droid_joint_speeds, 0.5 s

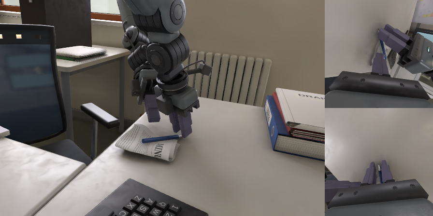R joints 74 5 -125 59 -30 1 -81, 569 -1 25, 21 29 -93, 78 -63 -2, 20. L joints 49 33 -102 81 2 3 -35, 493 8 43, 37 -76 -54, 24 -48 84, 0. Torso joints 469. Base. Camera 599 -557 291, -14 92 -36, 98 18 7

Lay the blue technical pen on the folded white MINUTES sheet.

[-0.03, -0.03, -0.01, -0.07, 0.01, 0.03, -0.03, 0.79, 0.00, 0.00, 0.00, 0.00, 0.00, 0.00, 0.00, 1.00, 0.000, 0.000, 0.000, 0.000]
